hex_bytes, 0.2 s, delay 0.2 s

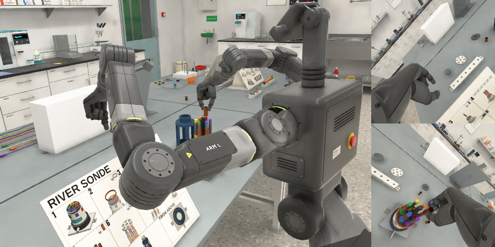R 69 357 1158, -2 100 1, -86 -3 52, 4, tips 17 34 125, 15 61 127, 6 45 64, -10 42 57, -22 41 52. L -223 295 795, 0 100 0, 69 0 -72, 9, tips 15 -30 124, 15 -65 125, 6 -43 74, -10 -40 66, -22 -39 60. Base. Camera 626, -1 34 94, 100 3 0

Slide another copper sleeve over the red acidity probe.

7F77FD8327DA803800FFF800800800800800800800800800800800800800800800800800800800800800E6C800800800800800800800800800800800800800800800800800800
